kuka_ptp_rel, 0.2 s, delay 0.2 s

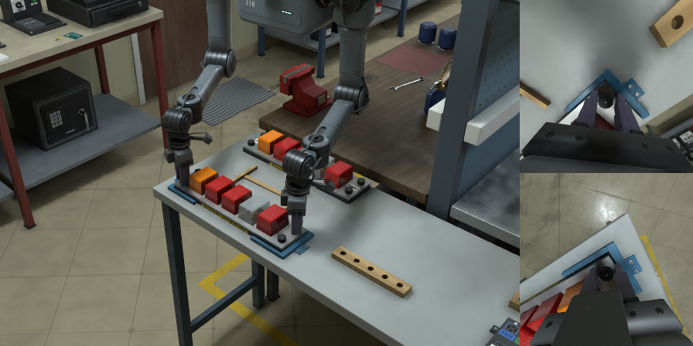R joints -4 1 -21 94 7 -90 42, 385 -119 41, 0 0 -100, -45 -89 0, 32. L joints -11 -2 12 101 -14 -89 -57, 361 303 40, 0 1 -100, 86 52 1, 32. Torso joints 639. Base. Camera 1496 1072 1154, -65 -51 -56, -62 79 -1

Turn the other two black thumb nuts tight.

R: GRIP(18.9)
L: GRIP(18.9)
